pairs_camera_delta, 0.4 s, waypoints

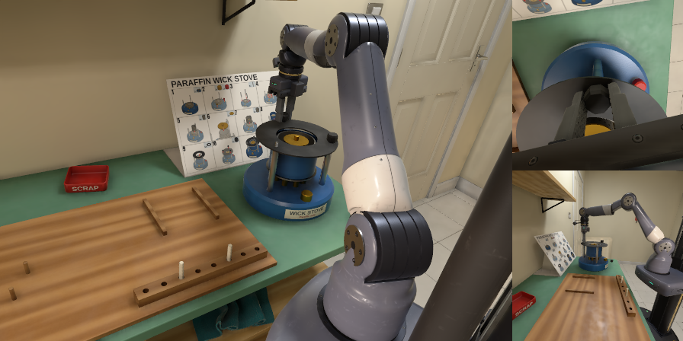R 81 -160 1123, -10 85 51, 75 -27 60, 28. Base. Camera 650, 10 -85 -51

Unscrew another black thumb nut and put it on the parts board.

position x=+0 y=+0 z=+0 rotation rx=+5.4 ry=-42.3 rz=-25.8 grip=-8
